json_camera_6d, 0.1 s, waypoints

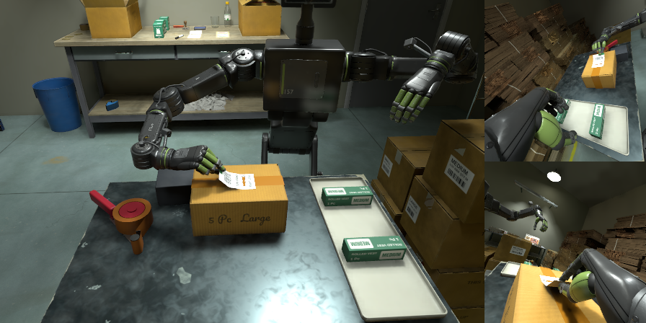R -62 23 959, 78 50 36, 60 -44 -67, 0, tips 13 37 124, 17 49 125, 6 44 70, -10 41 62, -21 39 57. L 443 -133 938, -21 82 53, 70 -25 67, 44, tips 15 -17 124, 21 -76 125, 4 -76 125, -13 -77 121, -28 -79 109. Base. Camera 680, 0 -85 -53
{"right": {"position": [-0.062, 0.023, 0.959], "rotation": [0.176, -0.740, 0.649, 0.596, -0.445, -0.669], "gripper": 0.000, "thumb": [0.013, 0.037, 0.124], "index": [0.017, 0.049, 0.125], "middle": [0.006, 0.044, 0.070], "ring": [-0.010, 0.041, 0.062], "little": [-0.021, 0.039, 0.057]}, "left": {"position": [0.443, -0.133, 0.938], "rotation": [-0.685, -0.508, 0.522, 0.697, -0.251, 0.671], "gripper": 0.044, "thumb": [0.015, -0.017, 0.124], "index": [0.021, -0.076, 0.125], "middle": [0.004, -0.076, 0.125], "ring": [-0.013, -0.077, 0.121], "little": [-0.028, -0.079, 0.109]}, "base": [0.000, 0.000, 0.000]}

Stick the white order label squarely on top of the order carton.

{"right": {"position": [-0.063, 0.023, 0.960], "rotation": [0.174, -0.740, 0.650, 0.593, -0.448, -0.669], "gripper": 0.014, "thumb": [0.014, 0.020, 0.124], "index": [0.015, 0.069, 0.126], "middle": [0.006, 0.044, 0.072], "ring": [-0.010, 0.041, 0.063], "little": [-0.021, 0.039, 0.058]}, "left": {"position": [0.443, -0.132, 0.937], "rotation": [-0.688, -0.506, 0.520, 0.695, -0.253, 0.674], "gripper": 0.045, "thumb": [0.015, -0.017, 0.124], "index": [0.021, -0.076, 0.125], "middle": [0.004, -0.077, 0.125], "ring": [-0.013, -0.077, 0.121], "little": [-0.028, -0.079, 0.109]}, "base": [0.000, 0.000, 0.000]}
